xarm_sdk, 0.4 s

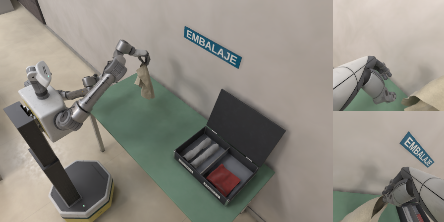R 790 -71 477, 20 -12 -97, 84 -50 23, 0, tips 17 39 136, 26 53 136, 6 54 136, -11 51 132. L 643 138 273, 66 -67 -34, -72 -70 -1, 44, tips 14 -20 135, 25 -81 136, 7 -80 135, -12 -81 131. Base. Camera -159 -1231 1603, 48 47 -75, 72 -70 2
right.set_servo_cartesian([789.8, -71.5, 477.2, 166.4, 0.1, 59.2])
right.set_gripper_position(0)
right.move_thumb(16.6, 39.4, 135.7)
right.move_index(25.6, 53.4, 135.5)
right.move_middle(6.0, 54.3, 136.5)
right.move_ring(-11.4, 51.1, 131.8)
left.set_servo_cartesian([642.7, 137.9, 273.1, -179.0, -69.9, -46.6])
left.set_gripper_position(362)
left.move_thumb(13.6, -20.4, 134.6)
left.move_index(25.2, -81.0, 135.7)
left.move_middle(6.8, -80.4, 135.4)
left.move_ring(-11.6, -81.1, 131.2)
base.move(0.0, 0.0, 0.0)

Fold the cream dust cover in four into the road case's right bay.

right.set_servo_cartesian([789.6, -70.1, 477.6, 166.4, 0.2, 59.2])
right.move_thumb(20.5, 73.3, 120.7)
right.move_index(20.6, 35.9, 127.6)
right.move_middle(5.5, 42.8, 130.5)
left.set_servo_cartesian([642.9, 138.7, 273.1, -179.4, -69.9, -46.2])
left.set_gripper_position(363)
left.move_thumb(13.4, -20.5, 134.6)
left.move_index(25.3, -80.9, 135.7)
left.move_ring(-11.6, -80.9, 131.2)
base.move(-0.1, -48.3, -0.3)
